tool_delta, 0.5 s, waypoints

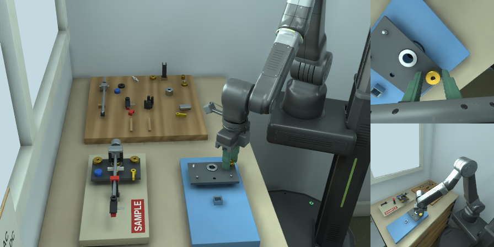R 160 818 1046, 0 100 1, 57 -1 82, 34. Base. Camera 888, 2 55 83, 100 -4 0

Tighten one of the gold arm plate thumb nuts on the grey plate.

R500500499500500364500 B500500500
